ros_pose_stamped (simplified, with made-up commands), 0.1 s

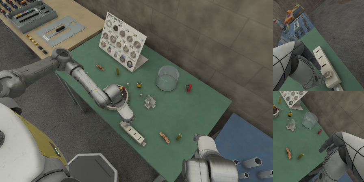R 525 -439 312, 0 0 -100, 87 50 0, 54, tips 11 2 134, 16 99 135, 7 47 80, -11 43 71. L 474 -62 77, 0 0 -100, 3 100 0, 7, tips 16 -34 134, 16 -67 136, 7 -47 80, -11 -44 72. Base. Camera 229 -372 1044, 39 36 -84, 68 -73 1
right_pose: {position: {x: 0.5248, y: -0.4387, z: 0.3123}, orientation: {x: -0.500, y: -0.866, z: 0.000, w: 0.002}}
right_gripper: {position: 0.0543}
right_thumb: {thumb_x: 0.0107, thumb_y: 0.0024, thumb_z: 0.1336}
right_index: {index_x: 0.0164, index_y: 0.0992, index_z: 0.1354}
right_middle: {middle_x: 0.0069, middle_y: 0.0467, middle_z: 0.0802}
right_ring: {ring_x: -0.0108, ring_y: 0.0434, ring_z: 0.0709}
left_pose: {position: {x: 0.4738, y: -0.0617, z: 0.0772}, orientation: {x: 0.015, y: 1.000, z: 0.002, w: 0.001}}
left_gripper: {position: 0.0073}
left_thumb: {thumb_x: 0.0158, thumb_y: -0.0335, thumb_z: 0.1341}
left_index: {index_x: 0.0165, index_y: -0.0673, index_z: 0.1355}
left_middle: {middle_x: 0.0070, middle_y: -0.0469, middle_z: 0.0799}
left_ring: {ring_x: -0.0106, ring_y: -0.0435, ring_z: 0.0717}
base: {forward: 0.0000, left: 0.0000, turn_left: 0.000}

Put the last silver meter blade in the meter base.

right_pose: {position: {x: 0.5249, y: -0.4387, z: 0.3123}, orientation: {x: -0.500, y: -0.866, z: 0.000, w: 0.002}}
right_gripper: {position: 0.0545}
right_thumb: {thumb_x: 0.0107, thumb_y: 0.0023, thumb_z: 0.1336}
right_index: {index_x: 0.0164, index_y: 0.0993, index_z: 0.1354}
right_middle: {middle_x: 0.0069, middle_y: 0.0471, middle_z: 0.0800}
right_ring: {ring_x: -0.0108, ring_y: 0.0435, ring_z: 0.0703}
left_pose: {position: {x: 0.4710, y: -0.0614, z: 0.0699}, orientation: {x: 0.015, y: 1.000, z: 0.003, w: 0.001}}
left_thumb: {thumb_x: 0.0154, thumb_y: -0.0335, thumb_z: 0.1340}
left_index: {index_x: 0.0163, index_y: -0.0677, index_z: 0.1356}
left_middle: {middle_x: 0.0069, middle_y: -0.0469, middle_z: 0.0795}
left_ring: {ring_x: -0.0106, ring_y: -0.0435, ring_z: 0.0718}
base: {forward: 0.0001, left: -0.0001, turn_left: -0.001}
